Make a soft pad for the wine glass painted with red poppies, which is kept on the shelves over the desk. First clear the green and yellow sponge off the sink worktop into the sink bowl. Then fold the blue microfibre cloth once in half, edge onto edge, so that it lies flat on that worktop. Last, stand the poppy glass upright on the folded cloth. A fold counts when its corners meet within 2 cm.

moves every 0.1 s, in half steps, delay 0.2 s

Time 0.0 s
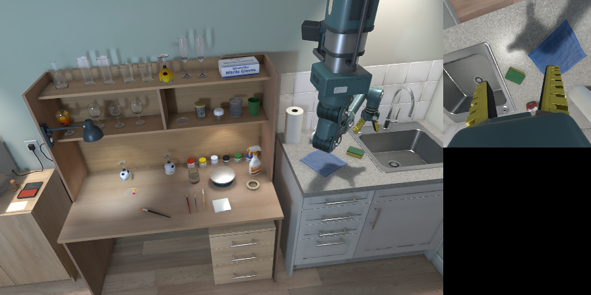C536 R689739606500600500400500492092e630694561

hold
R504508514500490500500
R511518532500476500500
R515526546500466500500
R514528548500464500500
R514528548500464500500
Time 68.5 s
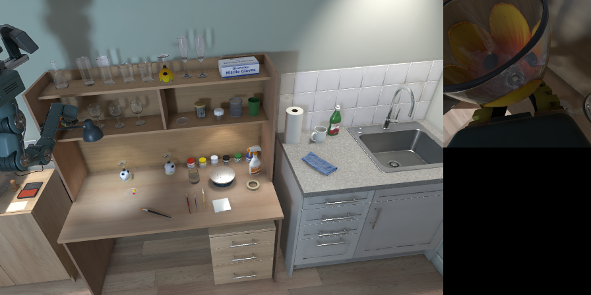C536 R261714629447560559547463580008e278695522

R504442454504488509500
R506438450503490511500
R510434443499492513500
R513436438495494516500
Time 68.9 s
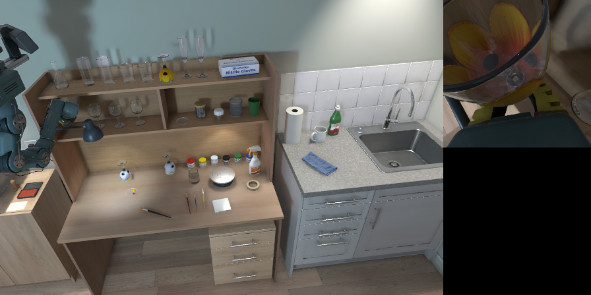C536 R262702620438554557540460582008e279694517

R520450431489498515500
R524466424483502513500
R529488415473506510500
R533510408468508507500
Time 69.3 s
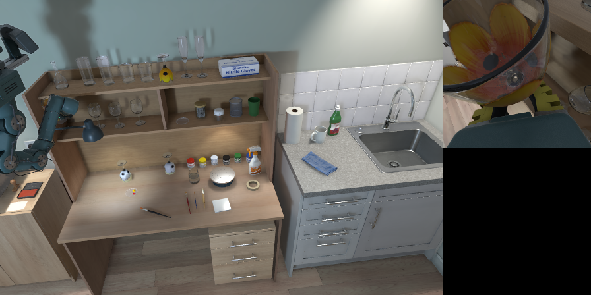C536 R266690606431549553541465584008e279692511

R533528408465510505500
R531538412464510502500
R528540421469508498500
R521538436473506495500
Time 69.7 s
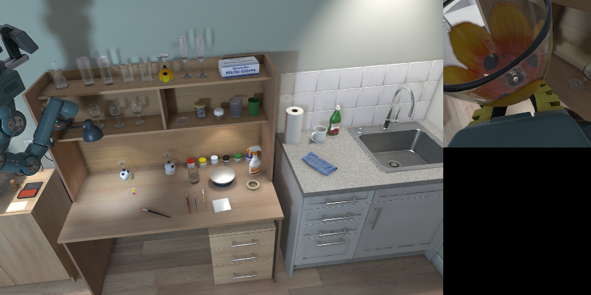C536 R272689590431554548546482587008e276690501

R512524463483504497500
hold
R501502498
R500500500497500501500
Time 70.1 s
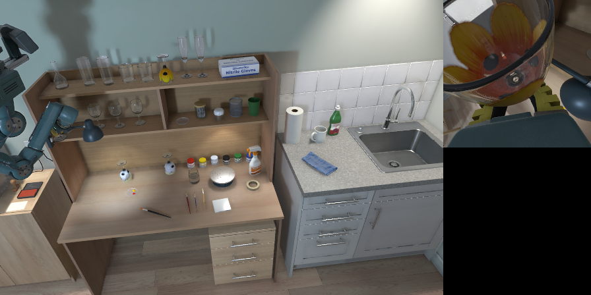C536 R277697574435564540551499586008e272689495

Re505522507
hold
R500500500
hold
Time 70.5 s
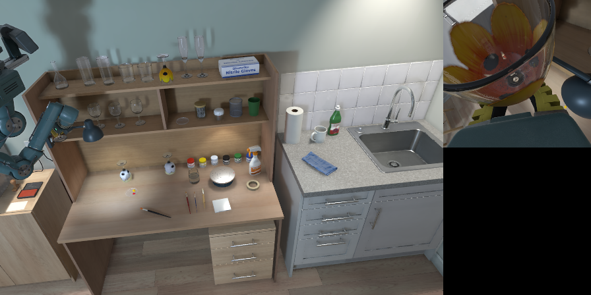C536 R277698574435565539551500586008e273690496

B501498500
B501495499
B501490499
B502486498
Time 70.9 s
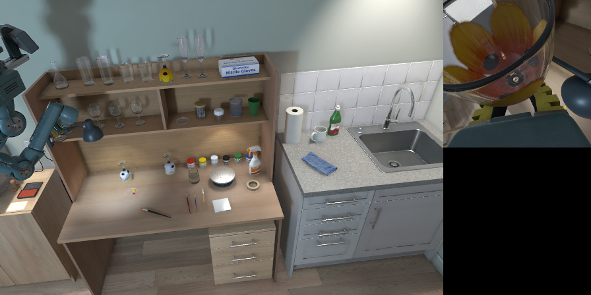C536 R277698574435565539551500586008e273691496

B504482498
B504479497
B504475497
B505471496
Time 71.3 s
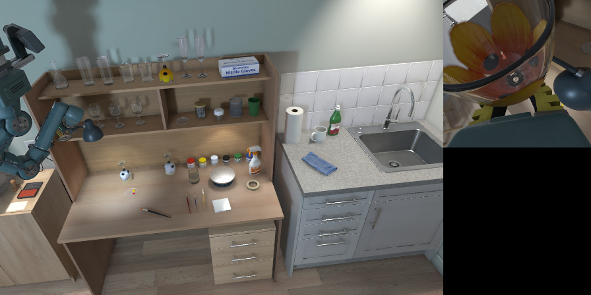C536 R283698575435565539552501586008e279691496

B506467496
B507464496
B508461495
B508458494
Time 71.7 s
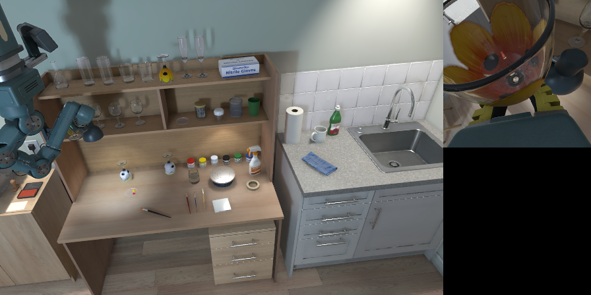C536 R296698576435565540553500585008e291691497

B509454494
B510451494
B511448494
B512445493
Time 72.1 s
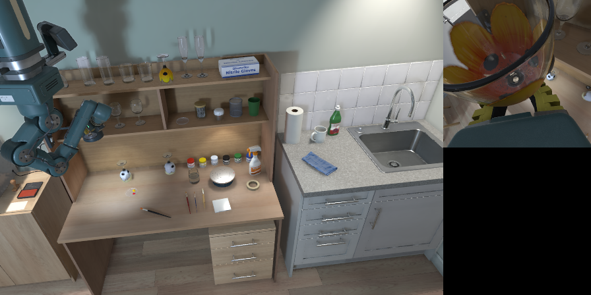C536 R319698578436565541554500584008e309691499

B512442493
B513440492
B515439492
B515436492
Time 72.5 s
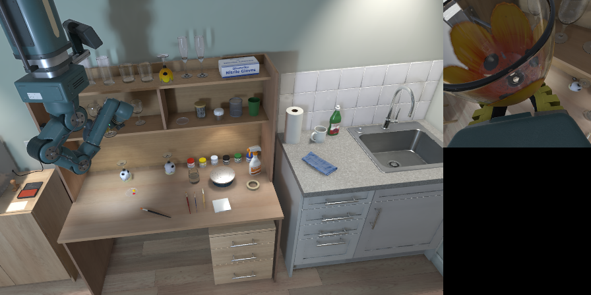C536 R345698579437565542556501583008e333691501

B515434492
Re502512501 B517432491
B518431491
B518430491
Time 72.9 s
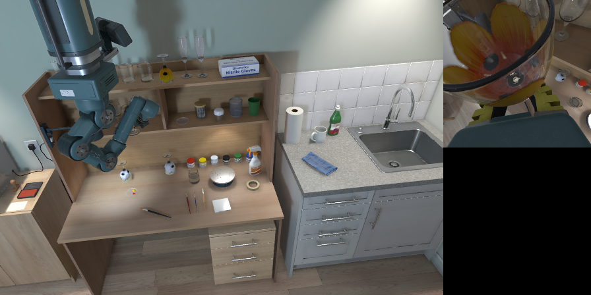C536 R375698582438565544558500581008e361691504

B519429491
B520428491
B521427491
B521427491
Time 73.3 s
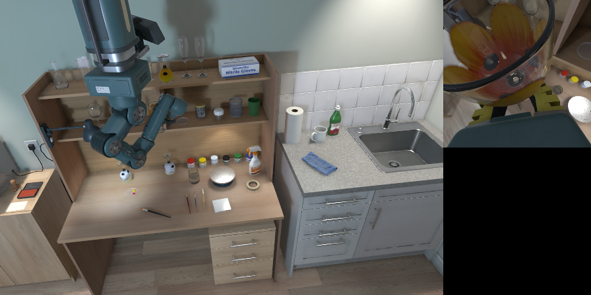C536 R408698585439565546560500580008e392691507

B522427491
B523427490
B523427490
B523427491
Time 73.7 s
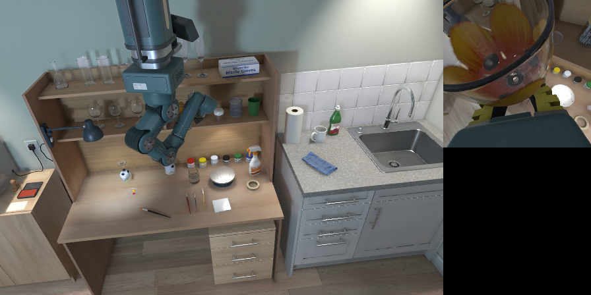C536 R439698587440565547562500578008e424691510

B524428491
B524429491
B524431491
B524432491
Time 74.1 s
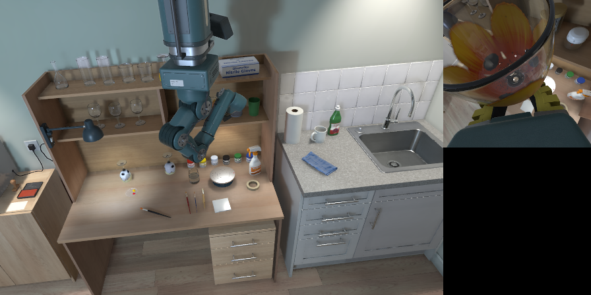C536 R478698590442565549565500576008e457691514

B524433491
B524434491
B524436492
B524439492
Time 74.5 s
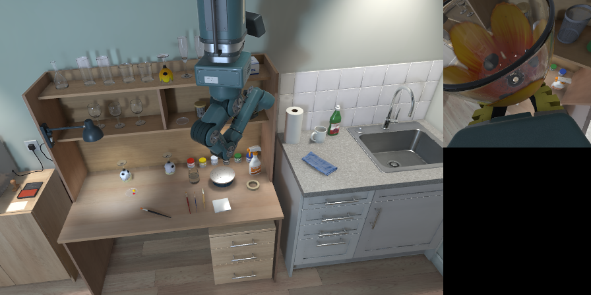C536 R507698592443565550566500575008e488691517

B523441492
B522443492
B522446493
B522449493
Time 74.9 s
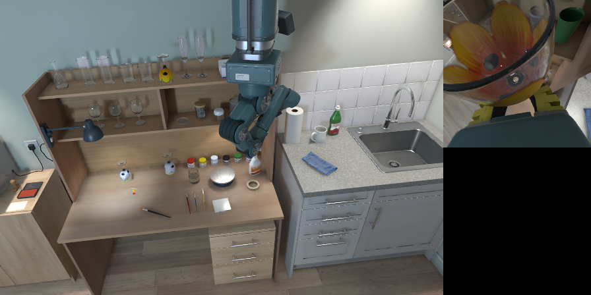C536 R541698595444565552569500573008e517691519

B520451493
B519453494
B519457495
B518460495
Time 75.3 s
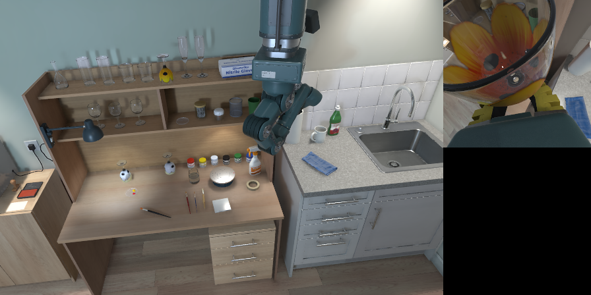C536 R566698596446565553570501571008e541691521

B516463495
B515467495
B513470496
B512473496
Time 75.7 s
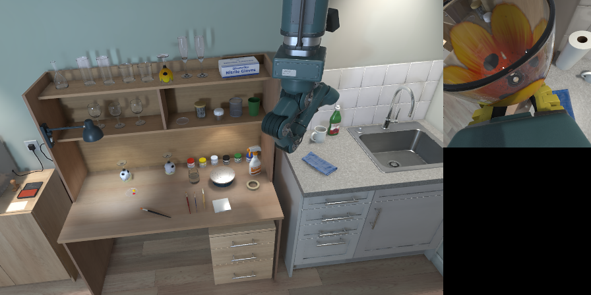C536 R585698598446565554571500570008e560691523

B511477497
B509481497
B507484498
B506487498
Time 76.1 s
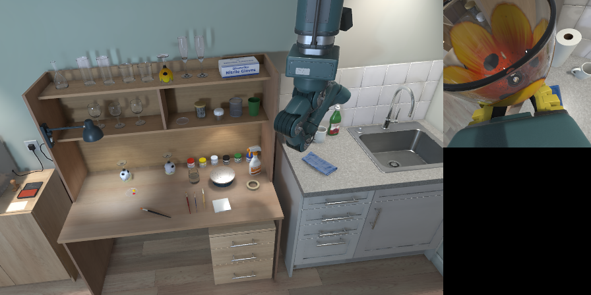C536 R598698599447565554572501570008e573691525

B504491499
B502495499
hold
hold
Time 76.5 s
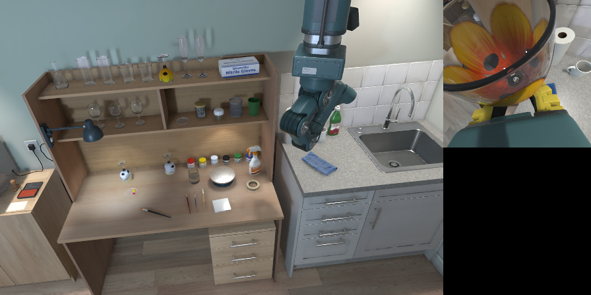C536 R604698599447565555572500569008e579691525

hold
hold
R511526504
R520552509
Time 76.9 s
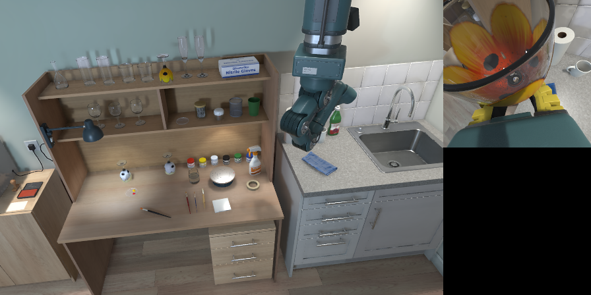C536 R604698599447565555572500569008e579691525

R529574514
R532584516
R535590516501500498500
R537594517
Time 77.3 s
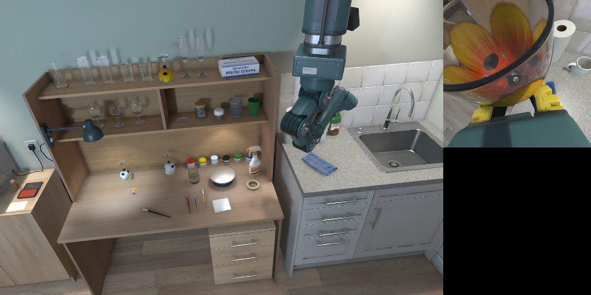C536 R608710602446565554572501570008e580694526

R537594517
R535594516
R533594515499500497500
R532596516
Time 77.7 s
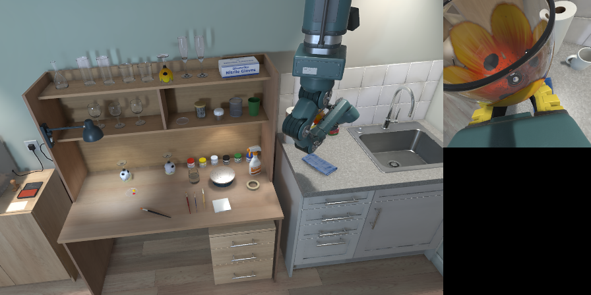C536 R616730605446565554571501570008e584698530

R533596515
R533596515501500498500
R530594515
R529596514
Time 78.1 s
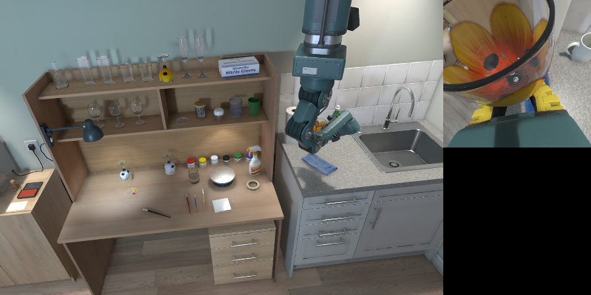C536 R623751609446565554571501570008e590703535

R528598512499500497500
R526596511
R520586509
R513576505
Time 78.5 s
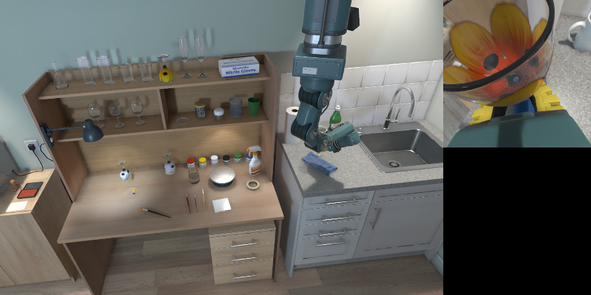C536 R629772612445564554570500571008e599706542

R508558502
R506540501
R502522501
hold
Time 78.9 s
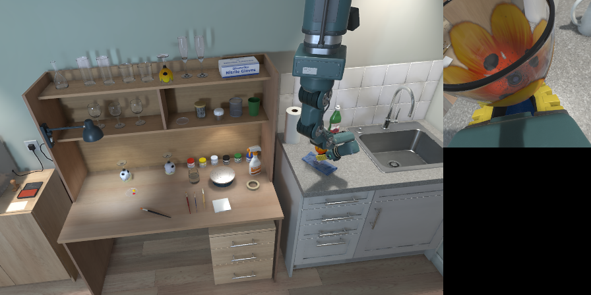C536 R631786613446565554570500571008e607707549

hold
hold
hold
R502502501
R502506501
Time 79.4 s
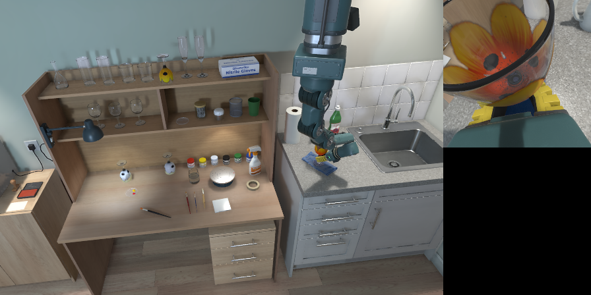C536 R631789613446565554571500571008e608707550

R500508500
R498510499
R500508500
R502508501
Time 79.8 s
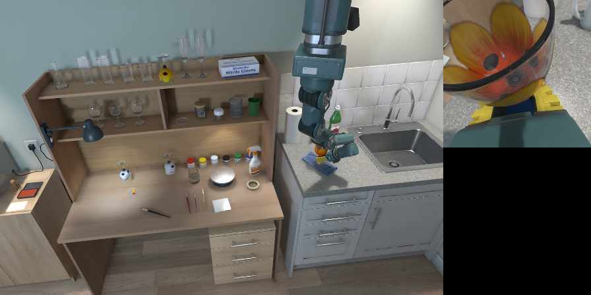C536 R631790613446565554571500571008e609707551

R501510498
R500498500
hold
hold
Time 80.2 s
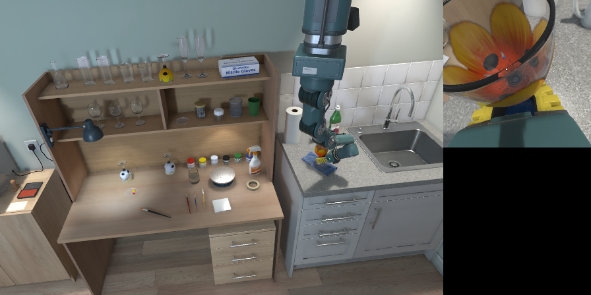C536 R631791613446565554570500571008e610707552

hold
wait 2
R498502499500500500530
hold
hold
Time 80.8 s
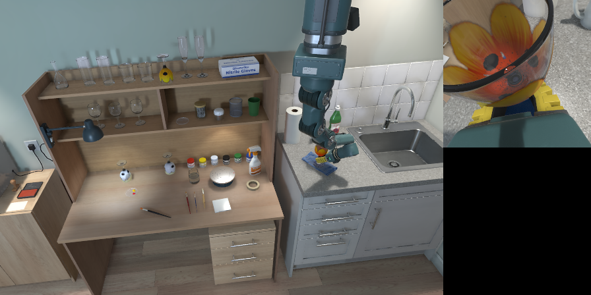C536 R631791613446565554571500571008e610707551

hold
hold
hold
hold
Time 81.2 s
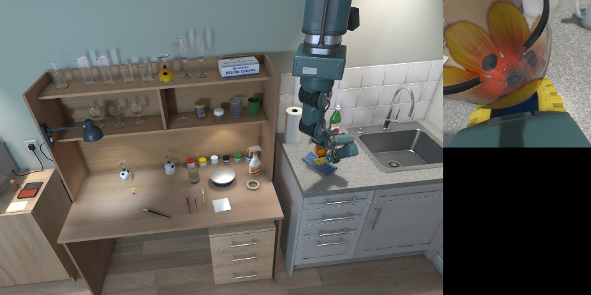C536 R631791613446565554570500571037e610707551

hold
R517492482
R536482466
R551472453
R554464448
R553456445
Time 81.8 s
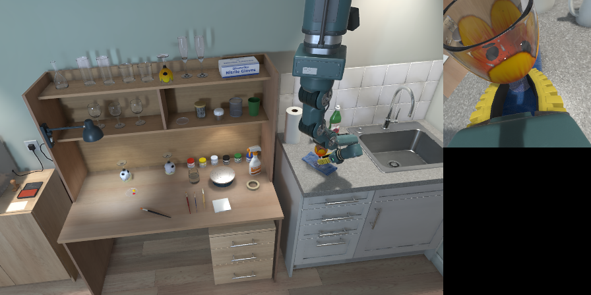C536 R636788608447565554571500571037e611707550

R551454449
R543458458
R534466466
R518482481
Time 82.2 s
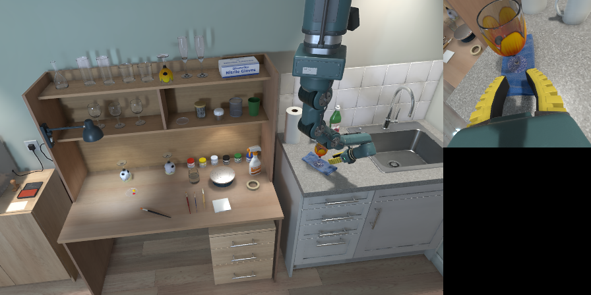C536 R648779597447565554571499571037e614705546

R506494494
hold
hold
hold
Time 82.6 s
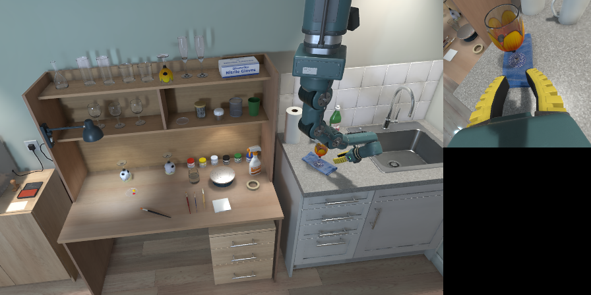C536 R651776593446565554571500571037e616704545

hold
hold
hold
hold
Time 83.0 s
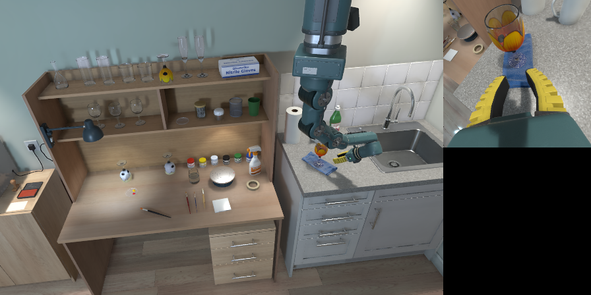C536 R651776594446565554570500571037e616704545

hold
hold
hold
hold
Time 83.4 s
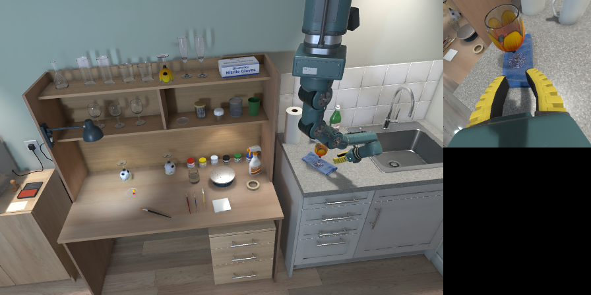C536 R651776594446565554570500571037e616704545

done
